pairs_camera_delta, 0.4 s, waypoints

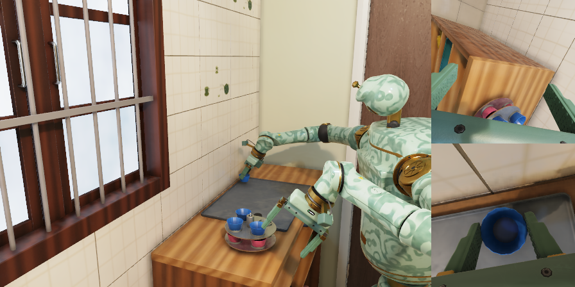R 140 153 1733, -45 80 40, 40 -22 89, 54. L 177 242 901, -53 77 34, -80 -59 9, 110. Base. Camera 609, -1 -97 -23

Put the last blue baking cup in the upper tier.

R: position x=+7 y=+1 z=-158 rotation rx=-0.4 ry=-17.5 rz=-4.3 grip=-3 | L: position x=+0 y=+0 z=+0 | base forward=+0 left=+0 turn_left=+0.0
